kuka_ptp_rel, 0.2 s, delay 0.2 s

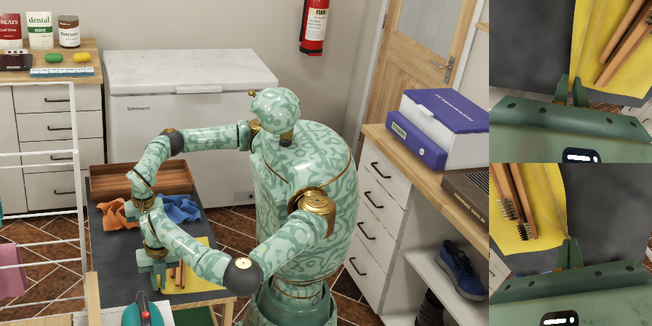R joints 98 11 -81 82 128 -121 22, 531 -17 50, -6 0 -100, 100 0 -6, 2. L joints 99 40 -88 100 125 -111 6, 523 183 28, -4 0 -100, -100 0 4, 11. Torso joints 218. Base. Camera 712 1371 1132, -28 -82 -50, -96 28 8

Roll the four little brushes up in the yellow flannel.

R: PTP_REL {A1 -0.71, A2 -0.57, A3 0.40, A4 -1.96, A5 -0.95, A6 0.16, A7 -2.03}
R: GRIP(2.9)
L: PTP_REL {A1 -0.43, A2 -0.24, A3 0.10, A4 -0.88, A5 0.03, A6 0.17, A7 -0.72}
L: GRIP(6.8)
